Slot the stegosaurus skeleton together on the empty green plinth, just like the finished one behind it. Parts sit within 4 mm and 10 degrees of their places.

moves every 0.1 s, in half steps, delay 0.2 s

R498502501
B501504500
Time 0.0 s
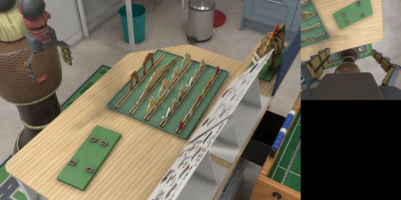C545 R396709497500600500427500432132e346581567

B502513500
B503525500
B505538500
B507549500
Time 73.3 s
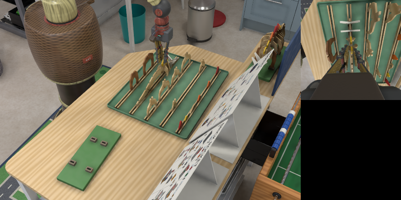C545 R504764582501600499586499449016e446610605

R500486483500534500500
R502490482500538500510
R500492483500538500500
R501490480500538500500
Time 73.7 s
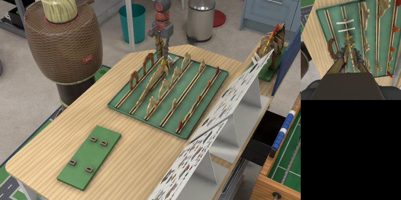C545 R505757580501600499576498435016e443607605

R501492480500538500500
R501494477500538500500
R501496477500538500500
R503494476500538500500
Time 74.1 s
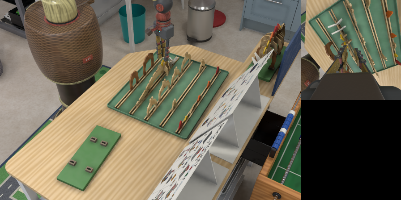C545 R505755575501600499554499416026e443607603

R502496474500538500500
R502496474500538500500
R502498474500538500500
R502498474500538500500
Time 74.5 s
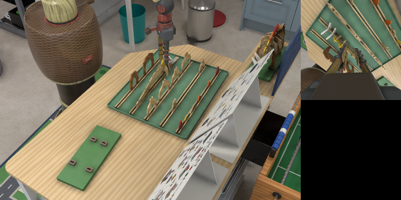C545 R506754570501600499529499404026e443607600

R501498473500540500500
R502498472500540500500
R502498472500538500500
R501500473498538501500
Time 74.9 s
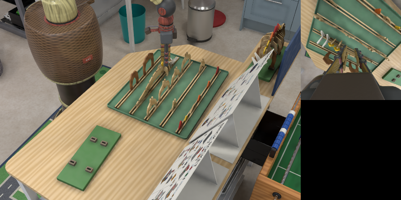C545 R507753565500600500500500400026e443609597

R501500473498538501500
R502500472499538498500
R504500471499538498500
R502502472500538500500
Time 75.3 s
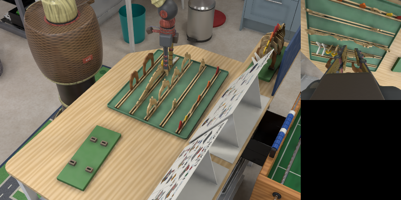C545 R508753558499600499471499404026e444610594

R502502472500538500500
R502502472500538500500
R502504472500538500500
R502504472500538500500
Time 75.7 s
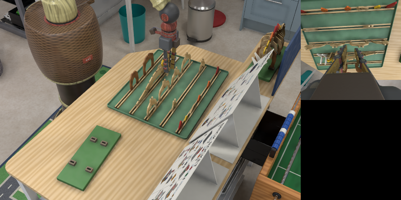C545 R510753552500600500445500416026e445612591

R501504470499538498500
R504504471499538498500
R502506472500536500500
R502506472500536500500
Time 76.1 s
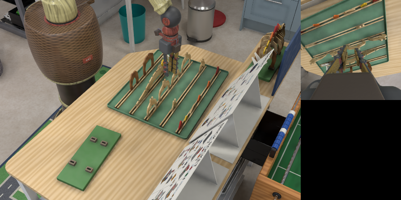C545 R511754546500600500424500436026e445615588

R502506472499538498500
R501508473499540498500
R502506474500538500500
R502508474500538500500
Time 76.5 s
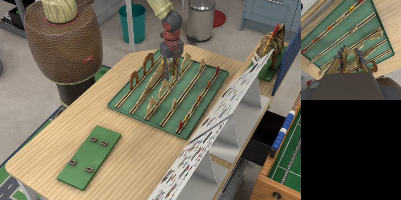C545 R512755540500600500409500459026e446618584

R504510473499538498500
R502510474499538498500
R500512476500538500500
R502510474500538500500
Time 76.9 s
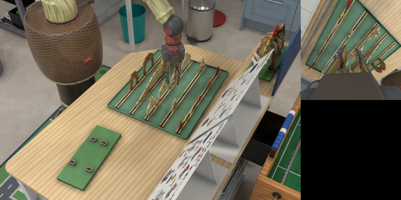C545 R513757534500600500401500487026e447621581

R501512477500538500500
R501514477499538498500
R501516480497538499500
R499518481498538501500
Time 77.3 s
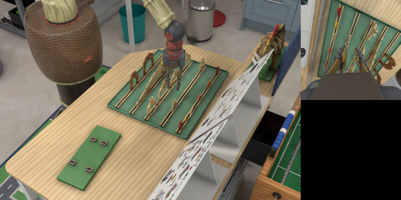C545 R514759528500600501401500516026e449625577

R501518484500536500500
R500520486499532498500
R499528488499520498500
R500532490499508498500
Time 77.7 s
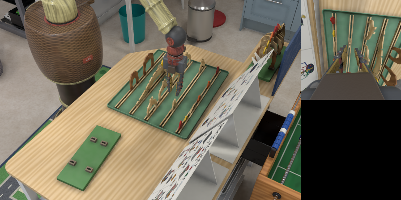C545 R515763524500600500410500543026e450629574

R498524494
hold
hold
R497500502
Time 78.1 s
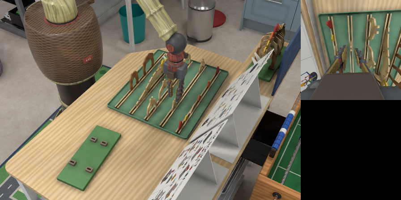C545 R515768522500600500414500551026e451633572

hold
hold
hold
hold
hold
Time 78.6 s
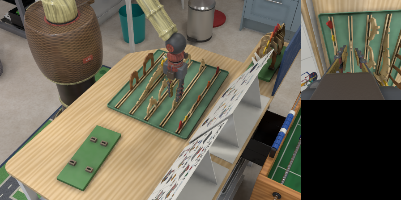C545 R515768522501600500414501551026e451633572

R497510502
R497520502
R497530502
R498534501
R496530501
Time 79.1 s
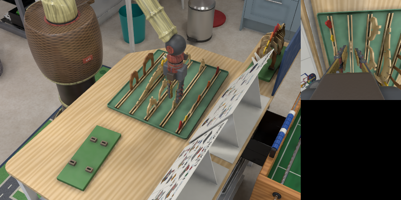C545 R515771522501600500414501551026e452634572

R496520501
R497510499
R498504501
hold
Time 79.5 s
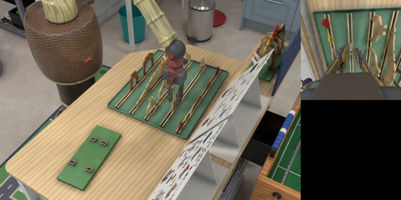C545 R515777522501600500414501551026e453638571

R498500501500500500474
hold
hold
hold
hold
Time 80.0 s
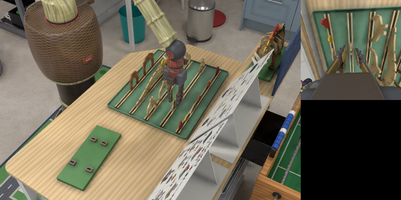C545 R515777522500600500414501551026e453638571

hold
hold
hold
hold
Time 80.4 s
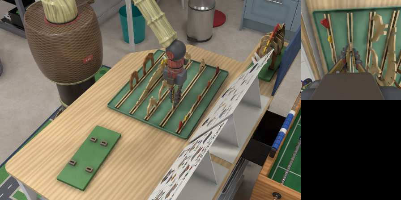C545 R515777522500600500414501551006e453638571

hold
hold
hold
R497482499
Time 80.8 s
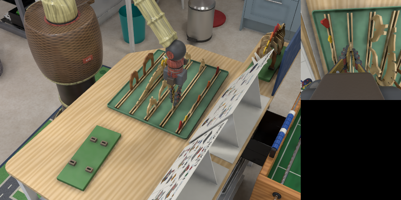C545 R515777522500600500414501551005e453638571

R496462501
R491440501500492500500
R485436503501484502500
R479440505501474502500
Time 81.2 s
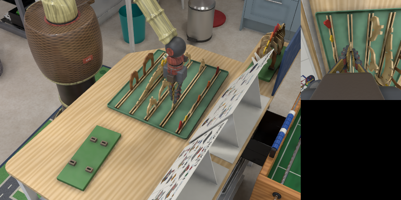C545 R515771522501600500414501550005e452635572

R475454505500466500500
R470464506500462500500
R467468508501462502500
R464470508501462502500
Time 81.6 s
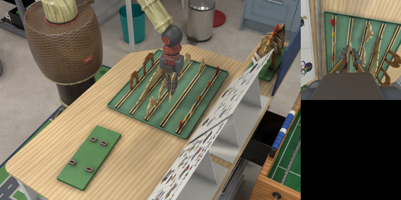C545 R511759523501600499405501531005e447626575

R464472508500462500500
R462476509500464500500
R461480510501464502500
R459484511501462502500
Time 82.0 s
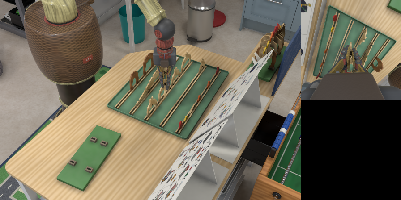C545 R504753525501600499400501503005e442618577

R460486508500462500500
R460488508500464500500
R459492511501464502500
R459498511501462502500
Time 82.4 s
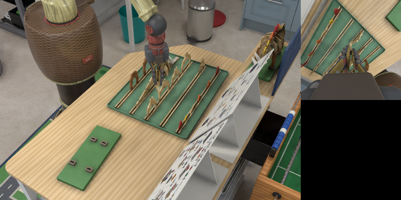C545 R495749527501600499403500475005e436612579

R460502508500462500500
R460506508500464500500
R461508510500464500500
R462516511501462502500
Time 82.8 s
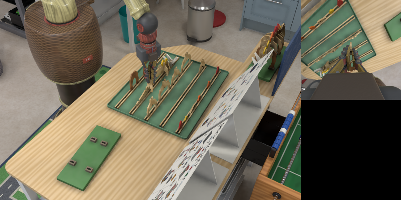C545 R487749528500600500414500450005e432609580

R465522509501462502500
R467530508500462500500
R468538507500464500500
R473552506500470500500
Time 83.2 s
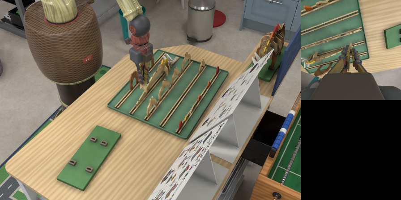C545 R480753530500600500431500428005e429607580

R479560505499474498500
R486558505
R492544503500496500500
R496522501
